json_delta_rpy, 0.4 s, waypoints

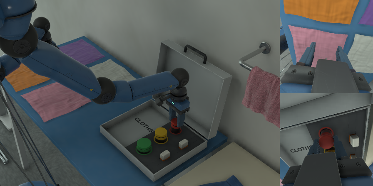R 634 -319 93, 1 0 -100, 0 -100 0, 40. L 360 328 123, 0 -1 -100, 100 0 0, 60. Base. Camera -221 -1235 1198, 46 64 -61, 81 -58 0

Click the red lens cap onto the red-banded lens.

{"right": {"position": {"x": 0.4, "y": -0.1, "z": -6.1}, "grip": 0.01}, "left": {"position": {"x": -0.3, "y": 0.2, "z": -0.3}}, "base": {"forward": 0.1, "left": -0.1, "turn_left": 0.0}}
